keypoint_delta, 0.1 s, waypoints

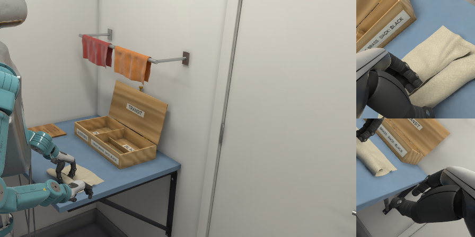R -293 839 1223, 19 91 36, 43 -41 81, 27, tips 46 45 120, 23 93 126, 4 82 130. L -403 857 1419, 0 100 0, -59 0 -80, 34, tips 15 -19 125, 21 -67 126, 4 -68 125. Base. Camera 1675, 3 36 93, 100 -9 0

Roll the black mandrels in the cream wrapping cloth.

R500500501497502495502498502t510559454i504550472m500568475 L500501500508500512491501488t501486497i500510497m500505498 B500500500
